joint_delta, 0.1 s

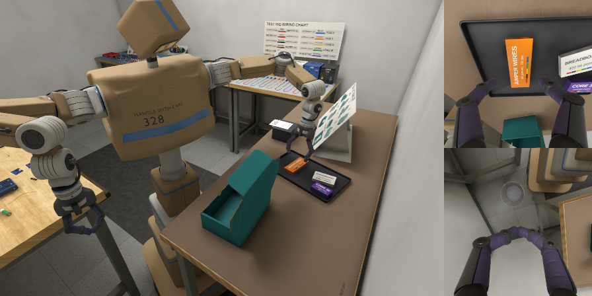R joints 126 58 -124 126 -77 13 64, 309 -362 176, 0 0 -100, 0 100 0, 0, tips 0 -6 142, 0 4 143. L joints 107 75 -128 89 -64 18 -70, 323 497 70, 3 -24 -97, 99 10 0, 72, tips 0 45 146, 0 -44 146. Torso joints 565. Base. Camera 883 -277 719, -70 45 -55, 56 83 -5

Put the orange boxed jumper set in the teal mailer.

Rt500502498i500495497 L467489503486527502496501t500501500i500499500 B500500500
